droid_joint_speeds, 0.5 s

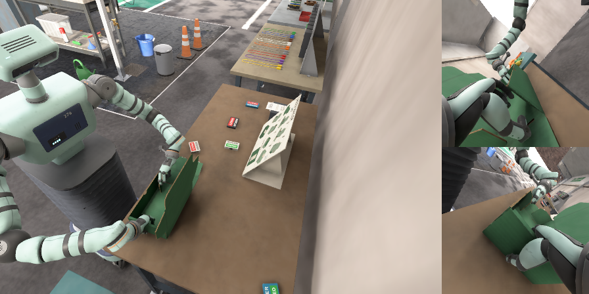R joints 59 39 -49 77 115 -78 -42, 535 -89 815, 8 4 -100, -12 99 3, 4, tips 13 32 103, 18 48 105, 3 50 102. L joints 24 36 -18 105 102 -69 -34, 463 118 828, 17 -39 -91, -22 88 -42, 25, tips 14 -13 90, 13 -65 91, 6 -37 63. Torso joints 219. Base. Camera 942 -302 1695, -31 62 -72, 88 48 4

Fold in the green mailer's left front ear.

[0.00, 0.00, 0.00, 0.00, 0.00, 0.00, 0.00, 1.00, 0.000, 0.000, 0.000, 0.000, 0.000, 0.000, 0.000, 0.000, 0.000, 0.00, 0.14, 0.15, -0.14, 0.24, -0.12, -0.11, 0.68, 0.000, 0.000, 0.000, 0.000, 0.000, 0.000, 0.000, 0.000, 0.000, -0.001, 0.000, 0.000, 0.000]
